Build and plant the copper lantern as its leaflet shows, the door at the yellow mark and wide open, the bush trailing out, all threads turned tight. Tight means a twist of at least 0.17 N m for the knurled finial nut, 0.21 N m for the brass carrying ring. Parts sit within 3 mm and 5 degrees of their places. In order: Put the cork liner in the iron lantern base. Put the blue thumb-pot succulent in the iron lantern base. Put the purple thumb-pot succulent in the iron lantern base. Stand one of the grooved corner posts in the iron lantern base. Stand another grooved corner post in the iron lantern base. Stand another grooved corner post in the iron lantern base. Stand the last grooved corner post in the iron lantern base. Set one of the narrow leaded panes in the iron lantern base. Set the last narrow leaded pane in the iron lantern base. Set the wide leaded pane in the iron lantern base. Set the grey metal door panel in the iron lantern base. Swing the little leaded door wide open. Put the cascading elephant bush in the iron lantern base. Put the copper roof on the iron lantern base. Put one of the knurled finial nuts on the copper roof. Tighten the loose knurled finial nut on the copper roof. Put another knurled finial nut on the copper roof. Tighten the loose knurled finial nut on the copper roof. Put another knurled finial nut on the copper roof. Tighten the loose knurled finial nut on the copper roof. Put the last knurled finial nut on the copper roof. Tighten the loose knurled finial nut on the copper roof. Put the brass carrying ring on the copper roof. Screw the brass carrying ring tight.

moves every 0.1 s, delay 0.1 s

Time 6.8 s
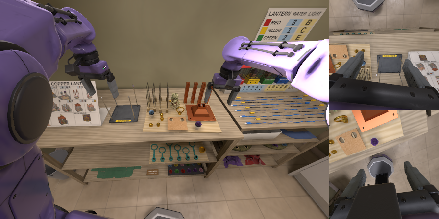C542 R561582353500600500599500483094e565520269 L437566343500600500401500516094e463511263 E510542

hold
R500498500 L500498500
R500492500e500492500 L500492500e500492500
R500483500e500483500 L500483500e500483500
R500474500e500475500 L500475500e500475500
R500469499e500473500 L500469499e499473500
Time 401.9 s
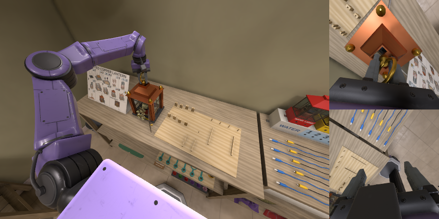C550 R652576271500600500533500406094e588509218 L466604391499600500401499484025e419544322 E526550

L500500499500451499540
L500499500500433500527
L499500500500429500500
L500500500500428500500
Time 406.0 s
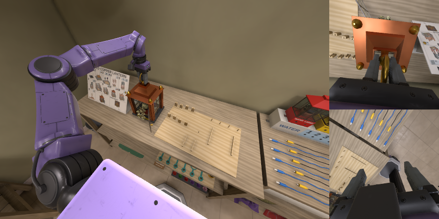C550 R652576271500600500533500406094e588509218 L466603391500600500419499559025e417548323 E526550

L500500499500571500500
L500500499500572500500
L500500499500572500500
L500500499500572500500
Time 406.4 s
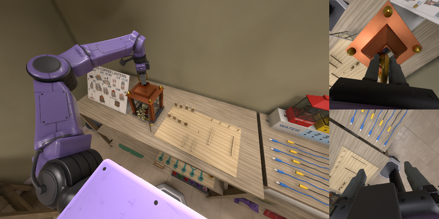C550 R652576271500600500533500406094e588509218 L467603390500600501493499600025e417547322 E526550

L500500499500572500500
L500500499500572500500
L500500499500572500500
L500500499500571500500
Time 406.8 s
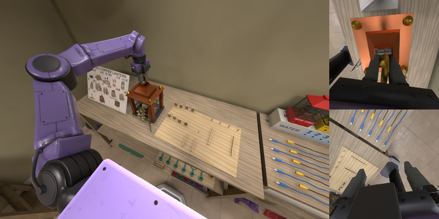C550 R652576271500600500533500406094e588509218 L467603390501600500573500569025e417546322 E526550

L500500499500571500500
L500500499500572500500
L500500500501572500500
L500500500501572500500
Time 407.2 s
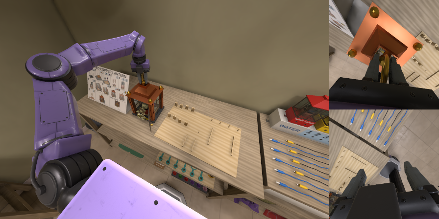C550 R652576271500600500533500406094e588509218 L466603390500600499599499487025e418546322 E526550

L500500500501572500500
L500500500500572500500
L500500500500572500500
L500500500500572500500
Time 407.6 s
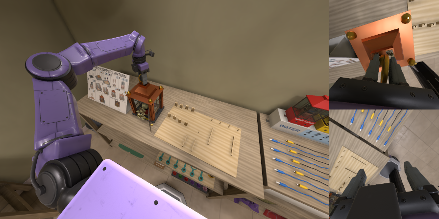C550 R652576271500600500533500406094e588509218 L466603390500600500553499415025e418545322 E526550

L500500500501572500500
L500500500501571500500
L500500500501571500500
L500500500501572500500
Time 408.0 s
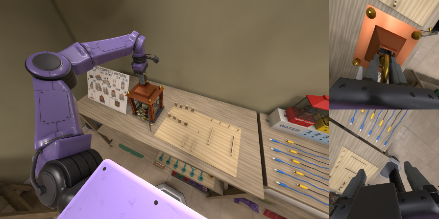C550 R652576271500600500533500406094e588509218 L466603391500600499468499405025e418545322 E526550

L500500500501572500500
L500500500500568500500
L500500500500547500500
L500500500500524500500
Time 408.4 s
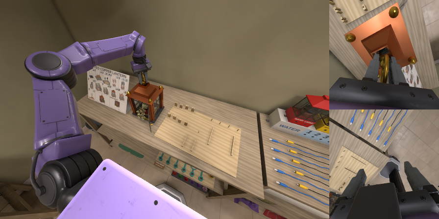C550 R652576271500600500533500406094e588509218 L466604391500600500407500464025e418544322 E526550

hold
hold
hold
L500500500500475500540
